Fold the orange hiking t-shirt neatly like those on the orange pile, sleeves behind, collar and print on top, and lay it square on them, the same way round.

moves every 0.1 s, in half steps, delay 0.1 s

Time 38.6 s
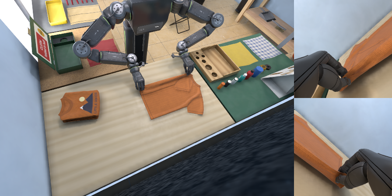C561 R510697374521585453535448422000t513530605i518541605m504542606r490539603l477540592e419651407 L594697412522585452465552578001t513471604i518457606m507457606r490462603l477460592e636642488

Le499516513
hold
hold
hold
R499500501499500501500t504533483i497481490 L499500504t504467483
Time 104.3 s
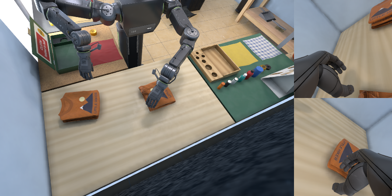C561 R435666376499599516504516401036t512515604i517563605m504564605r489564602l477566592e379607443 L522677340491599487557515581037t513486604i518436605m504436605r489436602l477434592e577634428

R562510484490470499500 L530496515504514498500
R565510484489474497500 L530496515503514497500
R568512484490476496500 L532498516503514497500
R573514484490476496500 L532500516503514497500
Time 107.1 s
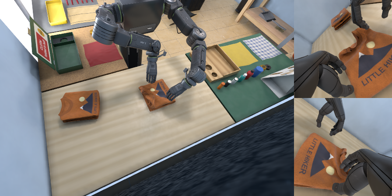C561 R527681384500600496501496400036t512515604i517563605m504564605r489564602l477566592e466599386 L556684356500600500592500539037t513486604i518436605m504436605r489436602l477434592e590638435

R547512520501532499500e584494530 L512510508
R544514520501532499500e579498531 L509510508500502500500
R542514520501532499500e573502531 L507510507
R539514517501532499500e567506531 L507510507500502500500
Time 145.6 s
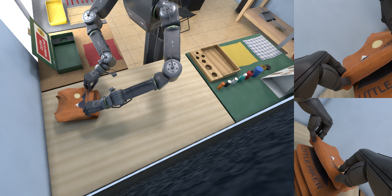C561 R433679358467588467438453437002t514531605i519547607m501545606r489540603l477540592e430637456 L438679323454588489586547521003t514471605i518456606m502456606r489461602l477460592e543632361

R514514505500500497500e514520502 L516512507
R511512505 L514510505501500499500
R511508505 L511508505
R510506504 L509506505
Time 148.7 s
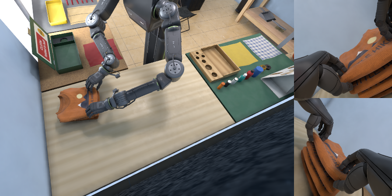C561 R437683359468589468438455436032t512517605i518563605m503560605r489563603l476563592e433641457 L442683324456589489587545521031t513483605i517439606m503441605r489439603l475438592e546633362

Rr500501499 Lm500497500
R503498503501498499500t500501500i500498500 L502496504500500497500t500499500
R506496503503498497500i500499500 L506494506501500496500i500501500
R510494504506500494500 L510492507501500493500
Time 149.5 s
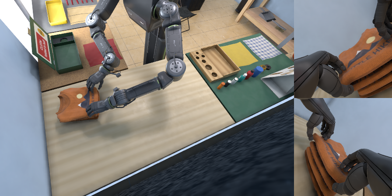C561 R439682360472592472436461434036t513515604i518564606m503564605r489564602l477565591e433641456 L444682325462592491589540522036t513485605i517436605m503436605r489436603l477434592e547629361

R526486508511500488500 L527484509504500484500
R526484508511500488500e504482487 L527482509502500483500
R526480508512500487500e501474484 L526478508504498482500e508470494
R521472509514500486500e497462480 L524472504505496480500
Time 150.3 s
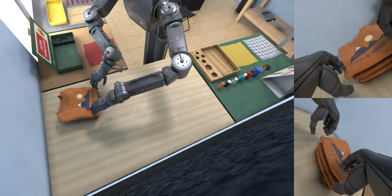C561 R447674362487598487432481429036t513515604i518564606m503564605r489564602l477565591e432632452 L452674325482598495595518527036t513485605i517436605m503436605r489436603l477434592e551620359

R496434516521500478500e483416486 L501434487508488472500
R492436514519500480500e486424492 L495436487508488474500
R489440514518500481500e490434493 L493440487508490477500
R488450510517500485500e497444494 L491450489507490479500
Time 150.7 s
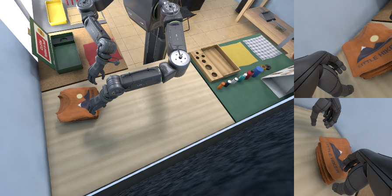C561 R447664365499600499430498428036t513515604i518564606m503564605r489564602l477565591e428618450 L453664322498600499594502534036t513485605i517436605m503436605r489436603l477434592e546614357

R489460509515500487500e500460497 L493460493507492481500
R494476506e503474497 L494474497
Re504488496
L500494503500500497500
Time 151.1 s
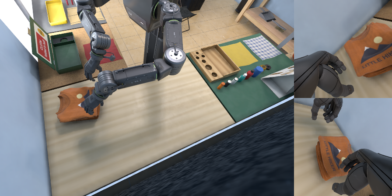C561 R445658366506600507431509429036t513515604i518564606m503564605r489564602l477565591e428610450 L452658321508600503592492537036t513485605i517436605m503436605r489436603l477434592e539611357

R500496503
hold
hold
hold
R490498510499498499500
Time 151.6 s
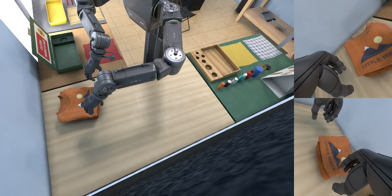C561 R445658366506600507431509429036t513515604i518564606m503564605r489564602l477565591e428609450 L452658321509600503592491537036t513485605i517436605m503436605r489436603l477434592e539610357

R481496517499496499500e480492512
R468496525499494499500e469482521
R461494529500492500500e464482529 L500498503
R454494534500490500500e461478532 Le494502500
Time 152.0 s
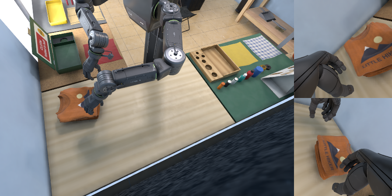C561 R443657368506600507432509427036t513515604i518564606m503564605r489564602l477565591e425608452 L452658321509600503592491537036t513485605i517436605m503436605r489436603l477434592e539610357

R450494535500488500500e459474538
R446494537500488500500e460464539
R443492540500488500500e459462546
R439492541500488500500e459474549
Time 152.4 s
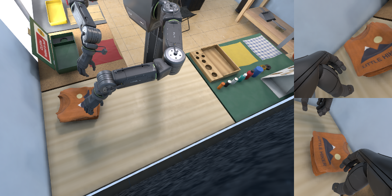C561 R434657373505600507437509423036t513515604i518564606m503564605r489564602l477565591e417604459 L452658321509600503592491537036t513485605i517436605m503436605r489436603l477434592e539610357

R437492543500488500500e460488548
R437494543500486500500e462494549
R440494543500486500500e463502550
R443494540500488500500e467502549
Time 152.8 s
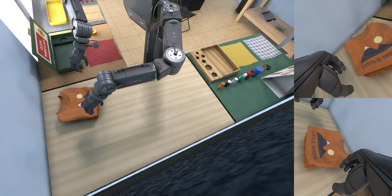C561 R424656379505600507443509419036t513515604i518564606m503564605r489564602l477565591e410600467 L452658321509600503592491537036t513485605i517436605m503436605r489436603l477434592e539610357

R447494538499488499500
R450494535499490499500
R454494534500490500500e478512537
R458494529500492500500
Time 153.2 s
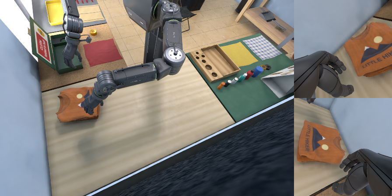C561 R415655385505600507449508415036t513515604i518564606m503564605r489564602l477565591e405600476 L452658321509600503592491537036t513485605i517436605m503436605r489436603l477434592e539610357

R467496523500492500500
R479496516
hold
R497498506
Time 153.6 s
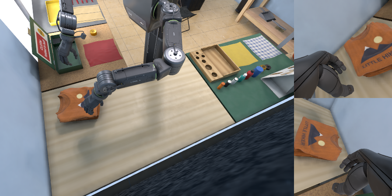C561 R409654389505600507453508412036t513515604i518564606m503564605r489564602l477565591e402601481 L452658321509600503592491537036t513485605i517436605m503436605r489436603l477434592e539611357

hold
hold
R497514500493494502500t500495500i500505500m500505500r500506500l500505500
R496532496486488503500t500489500i500511500m500511500r500511500l500511500
R494544492480482506500t500489500i500511500m500511500r500511500l500510500
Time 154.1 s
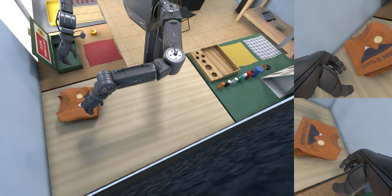C561 R408654389504600507453508412037t513515604i518564606m503564605r489564602l477566591e402602482 L452658321509600503592491537036t513485605i517436605m503436605r489436603l477434592e539611357

R494550492478480506500
R494550492478480506500l501502499
R494550492478480506500
R494550492478480506500l500501500
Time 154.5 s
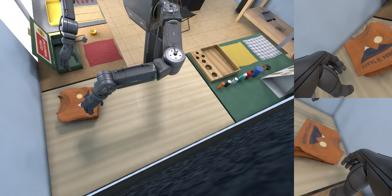C561 R407663387501600495463496407059t512504604i518576606m503575605r489576602l477577591e400609485 L452658321509600503592491537036t513485605i517436605m503436605r489436603l477434592e539611357

R494550492478480506500
R491550492478482506500e502544510
R491550492478482506500e503542508
R493550490476480508500e506544506
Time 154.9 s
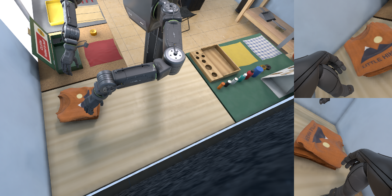C561 R405671384498598483475483405060t512503604i518576606m503576605r489576602l477577591e400616487 L452658321509600503592491537036t513485605i517436605m503436605r489436603l477434592e539611357

R493550490476480508500
R493550490476480508500
R494550492480482506500
R496544493485488505500
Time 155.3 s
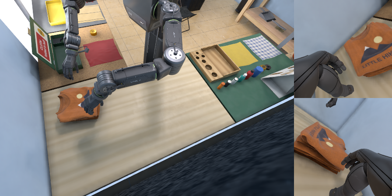C561 R404680382497595469487469406060t512503604i518576606m503576605r489576602l477577591e401624489 L452658321509600503592491537036t513485605i517436605m503436605r489436603l477434592e539610357

R498536496
R501532496
R501530496
R501530496500500500500
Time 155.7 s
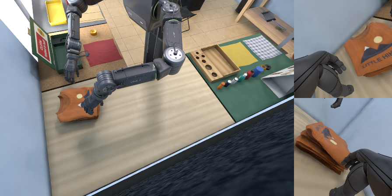C561 R403687380497593463492463407060t512503604i518576606m503576605r489576602l477577591e403630489 L452658321509600503592491537036t513485605i517436605m503436605r489436603l477434592e539610357

R501528496
R501530496
R500528497
hold
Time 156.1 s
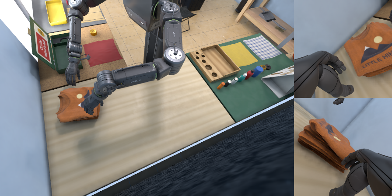C561 R403692379497593463492463407060t512503604i518576606m503576605r489576602l477577591e404633486 L452658321509600503592491537036t513485605i517436605m503436605r489436603l477434592e539610357

R501508501
hold
hold
hold
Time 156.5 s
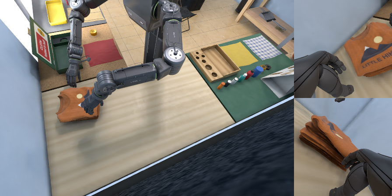C561 R403695379497593463492463407060t512503604i518576606m503576605r489576602l477577591e405634486 L452658321509600503592491537036t513485605i517436605m503436605r489436603l477434592e539610357

R503498497
R503496491
R504494487
R504492487
R504492487499498501500
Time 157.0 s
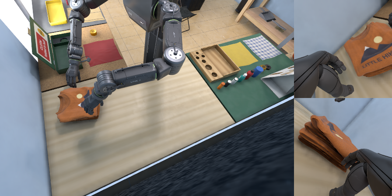C561 R403695377497593463492463407060t512503604i518576606m503576605r489576602l477577591e406634484 L452658321509600503592491537036t513485605i517436605m503436605r489436603l477434592e539610357

R504492487
R503492489
R505492489
R505490489
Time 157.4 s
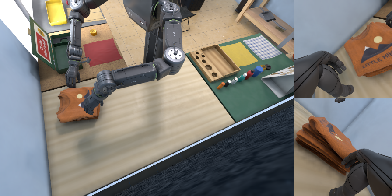C561 R404693374497593463493463408060t512503604i518576606m503576605r489576602l477577591e407633481 L452658321509600503592491537036t513485605i517436605m503436605r489436603l477434592e539610357

R504490490
R503490489
R504488490
R504488490
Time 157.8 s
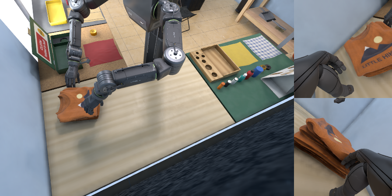C561 R404692372497593463493463408060t512503604i518576606m503576605r489576602l477577591e407631479 L452658321509600503592491537036t513485605i517436605m503436605r489436603l477434592e539610357

R503488491
R503490491
R503488491
R505488491
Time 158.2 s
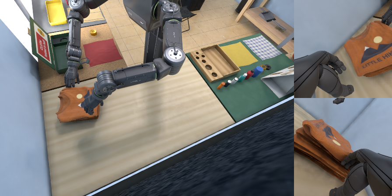C561 R405691370497593463493463408060t512503604i518575606m503576605r489576602l477577591e408630477 L452658321509600503592491537036t513485605i517436605m503436605r489436603l477434592e539610357

R505488491
R505492491i500501499
R505494491
R505494491
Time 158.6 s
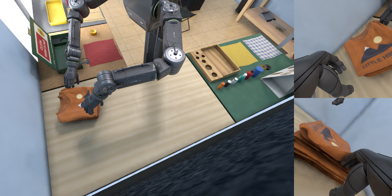C561 R405689368497593463493463408060t512503604i518576605m503576605r489576602l477577591e408628475 L452658321509600503592491537036t513485605i517436605m503436605r489436603l477434592e539610357

R507494490
R507494490i500500501
R505494491
hold
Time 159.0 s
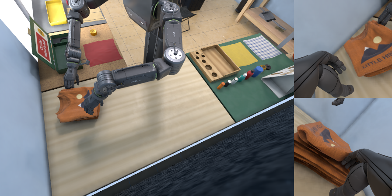C561 R406688366497593463493462408060t512503604i518576605m503576605r489576602l477577591e410627473 L452658321509600503592491537036t513485605i517436605m503436605r489436603l477434592e539610357

hold
R503498503
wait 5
R503500503
hold
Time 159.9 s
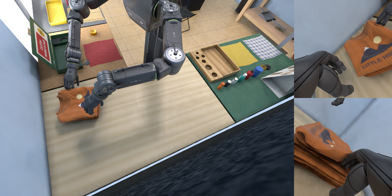C561 R406688365497593463493463408060t512503604i518576606m503576605r489576602l477577591e410627472 L452658321509600503592491537036t513485605i517436605m503436605r489436603l477434592e539610357

hold
hold
R503498500
R506498497
R506498494
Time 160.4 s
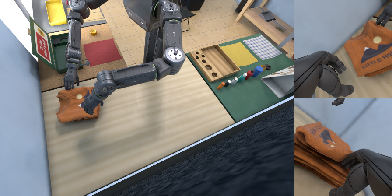C561 R407688364497593463493462408060t512503604i518576606m503576605r489576602l477577591e410627471 L452658321509600503592491537036t513485605i517436605m503436605r489436603l477434592e539610357

R505498491
R505498491
R507498493
R507498493
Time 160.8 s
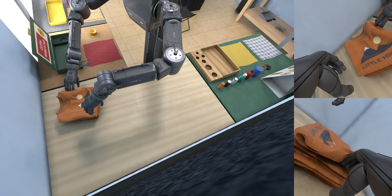C561 R407688362497593463493463407060t512503604i518576606m503576605r489576602l477577591e412627469 L452658321509600503592491537036t513485605i517436605m503436605r489436603l477434592e539610357

R507498493
R505498491500502500500
R504498493
R504498496
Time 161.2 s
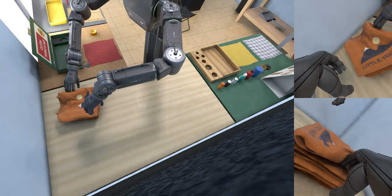C561 R408688360497593463493463408060t512503604i518576606m503576605r489576602l477577591e413626467 L452658321509600503592491537036t513485605i517436605m503436605r489436603l477434592e539610357

Ri500500499
hold
hold
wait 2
R500498511
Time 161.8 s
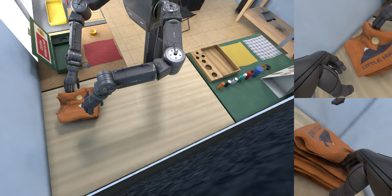C561 R408688359497593463493463408060t512503604i518575605m503576605r489576602l477577591e414626466 L452658321509600503592491537036t513485605i517436605m503436605r489436603l477434592e539610357

R499498518
R498498526
R498498526499498499500
R496500527
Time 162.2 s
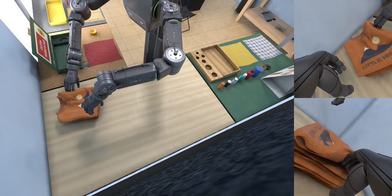C561 R407688362497593463493463408060t512503604i518576605m503576605r489576602l477577591e413627468 L452658321509600503592491537036t513485605i517436605m503436605r489436603l477434592e539610357

R496498524
R498498526
R496496524
R498496526
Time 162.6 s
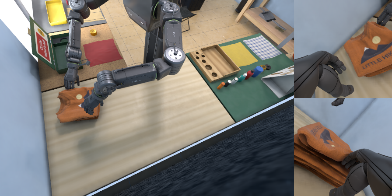C561 R407688365497593462493462408060t512503604i518576605m503576605r489576602l477577591e410628472 L452658321509600503592491537036t513485605i517436605m503436605r489436603l477434592e539610357

R496496527
R501492531503502500500
R507484534506504500500
R509476537507504498500
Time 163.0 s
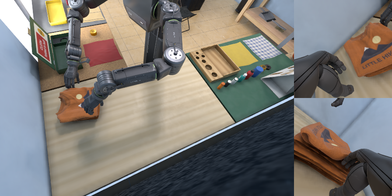C561 R406687369497593463492463407060t512503604i518576605m503576605r489576602l477577591e408629477 L452658321509600503592491537036t513485605i517436605m503436605r489436603l477434592e539610357

R509474537508506500500e481480523
R509474537510506498500
R511476538510506498500
R509474537510506498500
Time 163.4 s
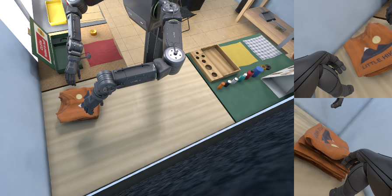C561 R408683375496595468489468406060t512503604i518576605m503576605r489576602l477577591e404627482 L452658321509600503592491537036t513485605i517436605m503436605r489436603l477434592e539610357

R509474537508506500500
R506472528510506498500
R505470521511508497500
R502466516513512495500
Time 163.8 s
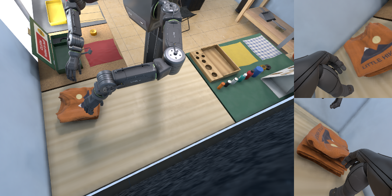C561 R409679380496596473485473405060t512503604i518576605m503576605r489576602l477577591e402623486 L452658321509600503592491537036t513485605i517436605m503436605r489436603l477434592e539610357

R502462516514514494500
R500454517517516494500
R499448518520518494500
R499446518521520492500
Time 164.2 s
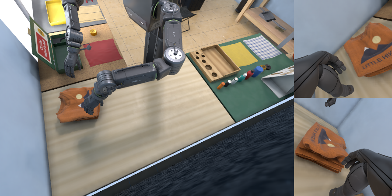C561 R409673383497598482476482405060t512503604i518576605m503576605r489576602l477577591e401618486 L452658321509600503592491537036t513485605i517436605m503436605r489436603l477434592e539610357

R499444518521522492500
R500444520521522492500e502452486
R500446520522520494500e504452484
R499450518520518494500e507456484 Le494498500
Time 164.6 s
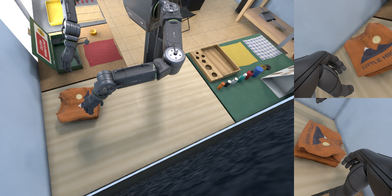C561 R409664386500600494464495407060t512503604i518576605m503576605r489576602l477577591e400610484 L452658321509600503592491537036t513485605i517436605m503436605r489436603l477434592e539610357

R498454517518516495500
R498458514515514495500
R499466513513512495500
R500476508508508497500
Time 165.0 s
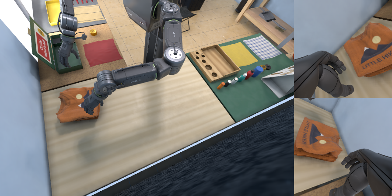C561 R408656389503600505455505411060t512503604i518576605m503576605r489576602l477577591e401603482 L452658321509600503592491537036t513485605i517436605m503436605r489436603l477434592e539610357

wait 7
R499500504
hold
hold
R500498503
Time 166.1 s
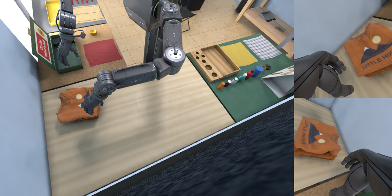C561 R408654390504600507453508412060t512503604i518576605m503576605r489576602l477577591e402601482 L452658321509600503592491537036t513485605i517436605m503436605r489436603l477434592e539610357

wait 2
Rt504502501i500503500
Rt525515500i501513498m500508500r500503500
Rt544537490i502527491m500527498r499512499l498505498
Rt543556474i504535482m500539491r498529493l494514492
Rt517564462i503527483m501538484r497535486l492519487
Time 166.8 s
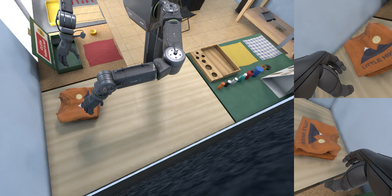C561 R408654390504600507453508412059t538517605i519589602m503586606r489580602l476578590e402601482 L452658321509600503592491537036t513485605i517436605m503436605r489436603l477434592e539610357

Rt492551467m501526483r497527486l493518486
Rt483530480i501508493l495513487
Rt489512492i501505495m500506494r499508492
Rt493504498r499506494
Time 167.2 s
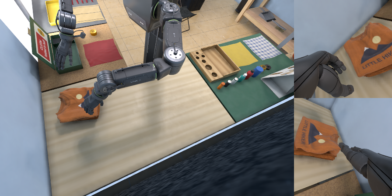C561 R408654390504600507453508412026t553583565i522617585m504626588r486616588l468600575e402601482 L452658321509600503592491537036t513485605i517436605m503436605r489436603l477434592e539610357

R500506494497498500500
R500516483492492503500t498501500
R499528472486488503500
R498534465482486505500
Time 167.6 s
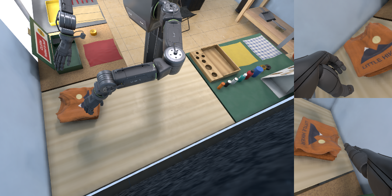C561 R408655388504600506454507411025t547587563i522620582m504628586r485622582l466603571e402602481 L452658321509600503592491537036t513485605i517436605m503436605r489436603l477434592e539610357

R498536462480484506500
R499536463480484506500
R498536465480484506500
R498536465480484506500
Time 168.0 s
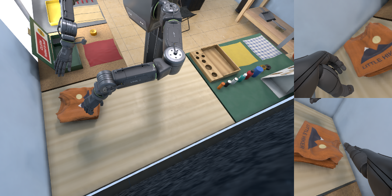C561 R407661381501600496463496407024t547587563i522620582m504628586r485622582l466603571e403608479 L452658321509600503592491537036t513485605i517436605m503436605r489436603l477434592e539610357

R496536463482484505500
R498536462480484506500
R498536462479484505500
R498536462479484505500
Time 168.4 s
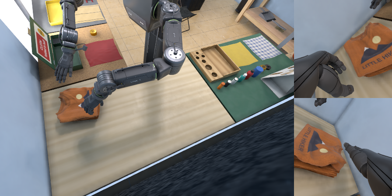C561 R407668374499599486472486405024t547587563i522620582m504628586r485622582l466603571e404614477 L452658321509600503592491537036t513485605i517436605m503436605r489436603l477434592e539610357

R496536463480482506500
R498536465480484506500
R498536465482484505500
R496536463482484505500e529524464
